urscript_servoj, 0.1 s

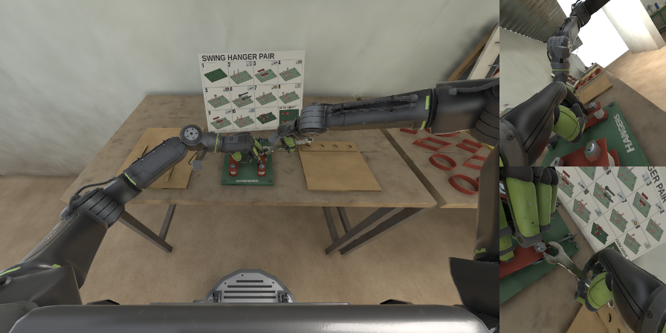R joints 111 33 -125 102 60 -46 61, 558 -137 28, 8 -16 -98, 93 37 2, 5, tips 19 33 107, 18 60 107, 6 45 63, -10 43 56, -22 42 51. L joints 52 30 -56 88 119 -51 -65, 474 -29 43, 1 -62 -79, 0 79 -62, 0, tips 22 -44 80, 17 -50 125, 6 -44 74, -10 -40 66, -23 -39 60. Torso joints 329. Base. Head 0 50. Camera 97 1 464, 64 0 -76, 0 -100 0
servoj([1.9323, 0.5810, -2.1850, 1.7772, 1.0510, -0.8081, 1.0661]) # right
rq_move(242) # right
set_thumb([0.019, 0.033, 0.107]) # right
set_index([0.018, 0.060, 0.107]) # right
set_middle([0.006, 0.045, 0.063]) # right
set_ring([-0.010, 0.043, 0.056]) # right
set_little([-0.022, 0.042, 0.051]) # right
servoj([0.9150, 0.5311, -0.9756, 1.5312, 2.0799, -0.8913, -1.1258]) # left
rq_move(255) # left
set_thumb([0.022, -0.044, 0.080]) # left
set_index([0.017, -0.050, 0.125]) # left
set_middle([0.006, -0.044, 0.074]) # left
set_ring([-0.010, -0.040, 0.066]) # left
set_little([-0.023, -0.039, 0.060]) # left
set_torso([0.329])
set_base([0.000, 0.000, 0.0000])
set_head([-0.0008, 0.8708])

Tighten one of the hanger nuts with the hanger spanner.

servoj([1.9311, 0.5737, -2.1832, 1.7722, 1.0509, -0.8059, 1.0613]) # right
rq_move(255) # right
set_thumb([0.020, 0.044, 0.102]) # right
set_index([0.020, 0.051, 0.103]) # right
set_middle([0.006, 0.044, 0.063]) # right
set_ring([-0.010, 0.043, 0.055]) # right
set_little([-0.021, 0.041, 0.052]) # right
servoj([0.9069, 0.5224, -0.9861, 1.5148, 2.0705, -0.8928, -1.1362]) # left
set_thumb([0.021, -0.044, 0.080]) # left
set_index([0.018, -0.048, 0.125]) # left
set_middle([0.006, -0.043, 0.074]) # left
set_base([0.000, 0.000, -0.0001])
